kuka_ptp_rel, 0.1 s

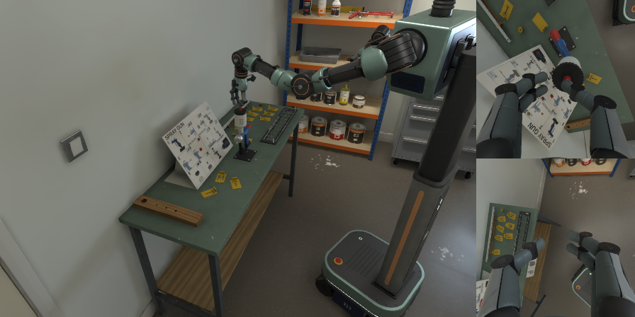R joints 8 39 122 27 -97 161, 510 -391 370, 48 -16 -86, -74 -60 -30, 33, tips 0 -26 145, 12 25 147, -12 24 147. L joints 55 12 49 11 -94 -20, 696 341 337, 19 -4 -98, -96 21 -19, 21, tips 0 18 143, 12 -20 147, -12 -20 147. Torso joints 901. Base. Camera -348 1269 979, 62 -54 -57, -67 -74 -3

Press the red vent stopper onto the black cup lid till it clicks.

R: PTP_REL {A1 0.06, A2 -0.11, A3 -0.02, A4 -0.09, A5 -0.08, A6 -0.07}
R: GRIP(33.6)
L: PTP_REL {A1 -0.02, A2 0.03, A3 -0.34, A4 0.03, A5 0.33, A6 -0.08}
L: GRIP(25.9)
L: SET_thumb({thumb_x 0.0, thumb_y 1.4, thumb_z 0.7})
